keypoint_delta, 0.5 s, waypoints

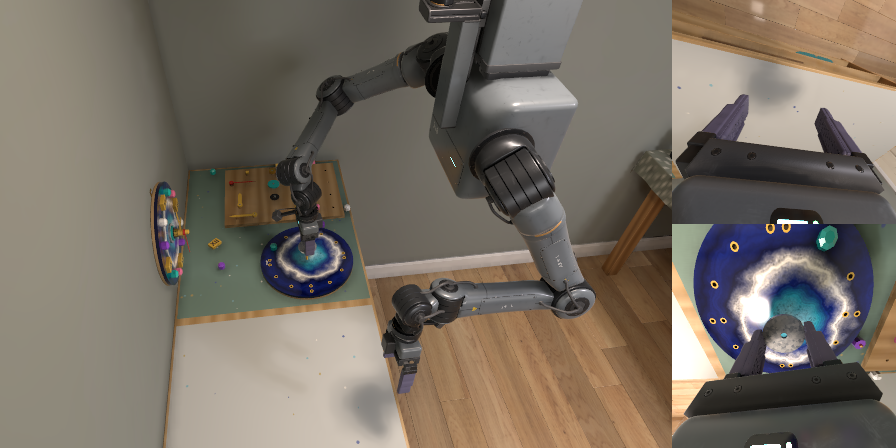R -60 1146 1041, 0 100 0, -28 0 96, 54. L 170 1062 570, -6 98 -19, 22 -18 -96, 94. Base. Camera 1233, 2 71 70, 100 -3 0

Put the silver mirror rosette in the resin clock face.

R498509499498500509504500490 L500500500 B500500500
